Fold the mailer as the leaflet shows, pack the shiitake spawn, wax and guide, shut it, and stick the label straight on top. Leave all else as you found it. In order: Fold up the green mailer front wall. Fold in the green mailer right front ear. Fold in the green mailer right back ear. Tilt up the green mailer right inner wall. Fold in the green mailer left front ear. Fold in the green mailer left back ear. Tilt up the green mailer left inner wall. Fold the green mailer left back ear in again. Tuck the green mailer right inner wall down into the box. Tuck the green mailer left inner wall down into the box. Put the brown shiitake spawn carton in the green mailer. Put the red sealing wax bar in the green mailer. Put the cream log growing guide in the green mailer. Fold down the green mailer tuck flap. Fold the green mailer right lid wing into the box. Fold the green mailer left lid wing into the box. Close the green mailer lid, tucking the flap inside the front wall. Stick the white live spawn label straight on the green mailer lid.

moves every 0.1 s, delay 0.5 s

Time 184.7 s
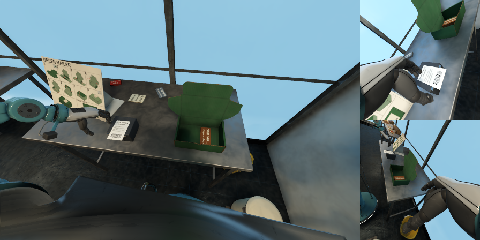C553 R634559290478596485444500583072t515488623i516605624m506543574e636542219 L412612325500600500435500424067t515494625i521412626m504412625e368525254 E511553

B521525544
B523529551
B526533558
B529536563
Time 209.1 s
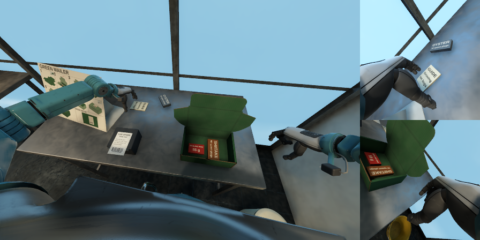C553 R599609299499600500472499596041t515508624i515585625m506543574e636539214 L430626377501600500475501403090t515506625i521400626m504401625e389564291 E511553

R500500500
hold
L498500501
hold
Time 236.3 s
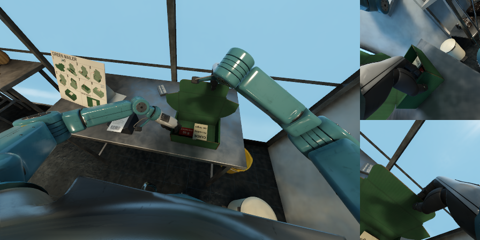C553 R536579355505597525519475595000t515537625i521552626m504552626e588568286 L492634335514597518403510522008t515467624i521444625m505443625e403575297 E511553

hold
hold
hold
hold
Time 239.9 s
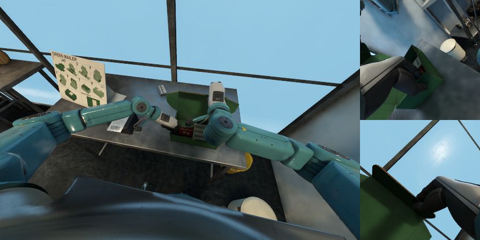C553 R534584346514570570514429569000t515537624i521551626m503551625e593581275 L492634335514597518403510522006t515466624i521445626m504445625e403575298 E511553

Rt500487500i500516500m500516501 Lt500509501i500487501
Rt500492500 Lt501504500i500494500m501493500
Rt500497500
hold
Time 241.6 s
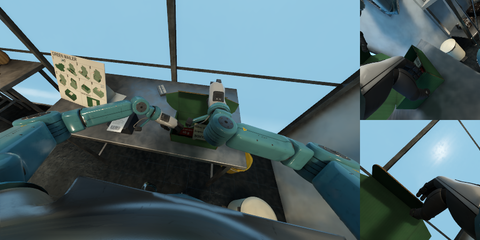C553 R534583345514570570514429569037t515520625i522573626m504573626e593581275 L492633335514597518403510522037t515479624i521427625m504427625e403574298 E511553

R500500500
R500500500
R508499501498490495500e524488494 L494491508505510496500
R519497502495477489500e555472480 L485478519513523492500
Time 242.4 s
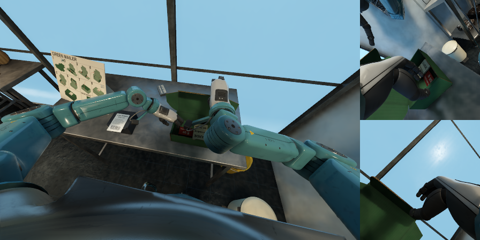C553 R532575337513571570512429570037t515520625i521573626m504573626e592580276 L492622335515597519403510524037t515479624i521427625m504427625e401570299 E511553

R524496501495470488500 L482472527517529489500
R520498501498475490500 L485477522515524491500
R517501501500478491500 L487480520514522493500
R513502501501481493500e506464492 L491486515510516495500
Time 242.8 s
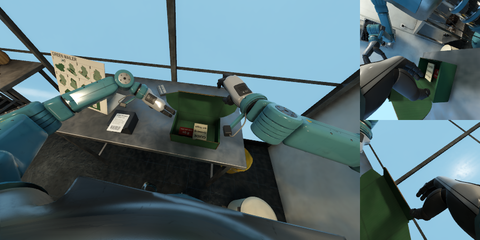C553 R542574338500576565465439571037t515520625i521573626m504573626e616565265 L484609347541586531425513565037t515479624i521427625m504427625e399568299 E511553

R510503501503486495500e502470497 L496494507
R508505500504489496500e500479499
R507507500503490496500e501491498
R507506501504490496500e501505498
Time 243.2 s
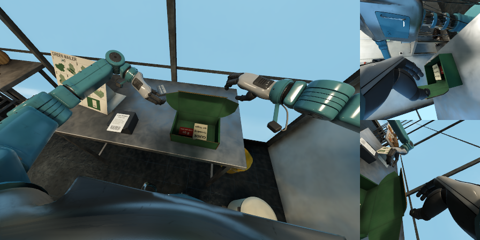C553 R551574338489581558428453552037t515520625i521573626m504573626e629546252 L477597357566570527460503591037t515479624i521427625m504427625e406565305 E511553

R506506500504489496500e501516498
R508508500505486494500
R511512500508480493500
R514515500510475492500
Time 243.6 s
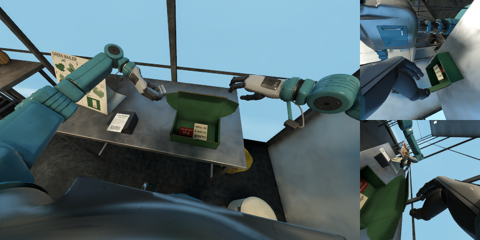C553 R556575338483579559416457533037t515520625i521573626m504573626e631534250 L476594360571566525469498595037t515479624i521427625m504427625e410563308 E511553

R516517500512471490500
R518518501514469489500
R519519501514468489500
R519520501514467489500
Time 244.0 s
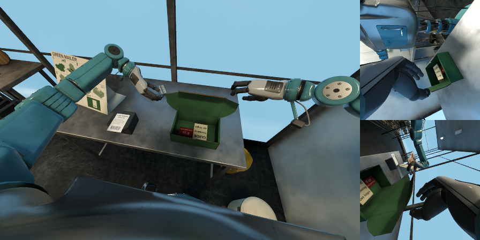C553 R559579339478577560408462514037t515520625i521573626m504573626e631540249 L476594360571566525469498595037t515479624i521427625m504427625e410563308 E511553

R519520501514467488500
R518519501513469488500e483499528
R512512501508480492500
R505504501503492496500
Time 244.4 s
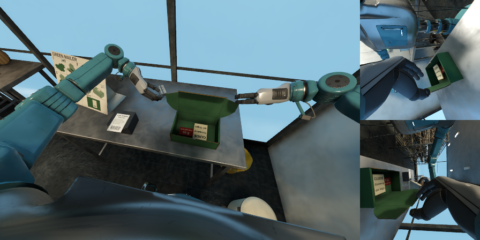C553 R566586339461570561408477468037t515520625i521573626m504573626e628551253 L476594360571566525469498595037t515479624i521427625m504427625e410563308 E511553

R501501500
hold
R499501501 L501501500
R493508506 L508508502
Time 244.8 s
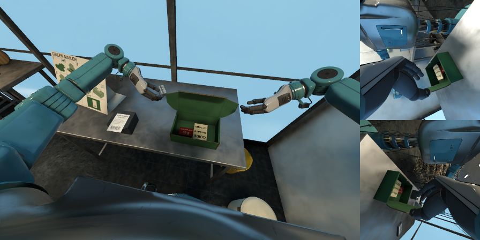C553 R573593339445565552431500428037t515520625i521573626m504573626e622554263 L476594360571566525469498595037t515479624i521427625m504427625e410563308 E511553

R485517511 L516516505501500500500
R481521514501500500500 L520521506
R482521514 L520521505
R489513509 L513514503501500500500
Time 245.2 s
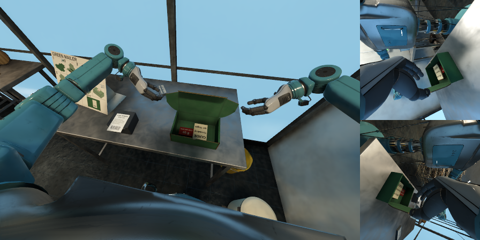C553 R573594339445566551433502425037t515520625i521573626m504573626e620554266 L476594360571566525469498595037t515479624i521427625m504427625e410563308 E511553

R495504503 L505505501
R499500500
hold
Rt500504500i500496500m501497500 Lt500499500i500501500m500502500
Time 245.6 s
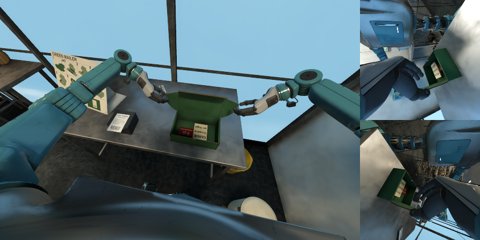C553 R567601344445565551434502425038t515520625i521573626m504573626e616557270 L482601362571566525469497595037t515479624i521427625m504427625e415565309 E511553

Rt500507500i500493500m501494500 Lt500496500i500504500m500505500
hold
Rt500501500i500493500m500494500 Lt500496500i500504500m500505500
Ri500493500m500494500 Li500504500m500505500
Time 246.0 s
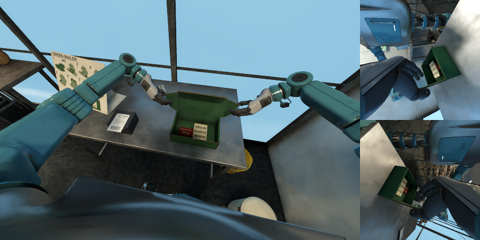C553 R565603345445565552433503425037t515520625i521573626m504573626e613558272 L485603362571566526469496595037t515479624i521427625m504427625e419566310 E511553

Ri500493500m500494500 Lt500497500i500504500m500505500
Ri500493500m500494500 Li500504500m500505500
Ri500493500m500494500 Lt500497500i500504500m500505500
Ri500493500m500494500 Lt500502500i500504500m500505500
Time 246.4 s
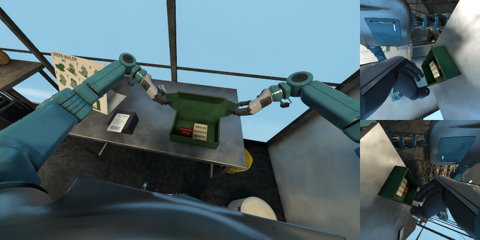C553 R565603345445565552433503425026t515525625i521566626m504567626e613558272 L485603362571566526469496595030t516476624i521430625m504431625e418566310 E511553

Ri500494499m500494499 Li500504500m500505500
Rm500494499 Li500504500m500505500
Rt500505499i499496498m500499499 Li500504500m500505500
Rt500511498i499494498m500499499 Li500504500m500505500
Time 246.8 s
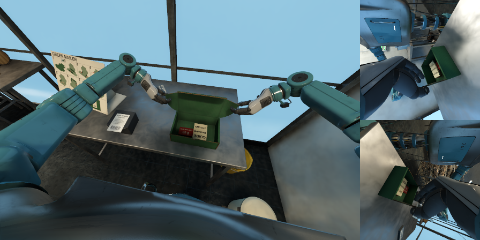C553 R565603345445565552433503425020t515524625i522558626m504560626e613558272 L485603362571566526469496595023t516474624i521435625m504437625e418566310 E511553

Rt500503499i500501500m499500500 Li500504500m500505500
Rt500508498i500498499m500498499 Li500504500
Rt501512497i499495498m500496499 Li500505500
Rt501515496i499492497m501495498 Li500505500
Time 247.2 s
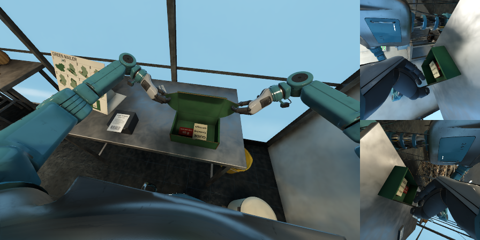C553 R565603345445565552433503425012t515524625i521551625m504553625e613558272 L485603362571566526469496595019t515476624i521440625m504444625e418566310 E511553

Ri499493497m500494497 Lt500496500i500501500m500501500
Rt501514496i499492497m500493497 Lt500490499i499503498m500503499
Ri499492497m500492497 Lt500498500i500502500m499500500
Rt502516495i500490496 Lt500494499i500504499m500502499
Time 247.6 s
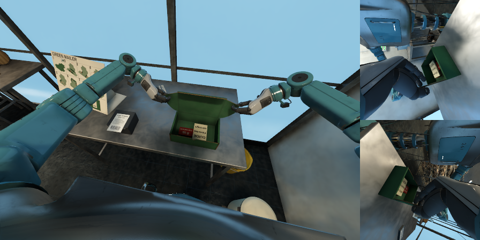C553 R565603345445565552433503425004t515531623i521548624m504553625e613558272 L485603362571566526469496595014t515476624i521445625m504449625e418566310 E511553

Lt501489497i499507497m500504497
R499500500500502500500t502518494m501491496 L501500499500499500500t501484496i499509496m501505497
R495500495499510500500 L503500493498491500500t501486496i499507497m500506497e481504491
R490500488497520500500e525498471 L505499485496481500500t501485495i499506497m500507496
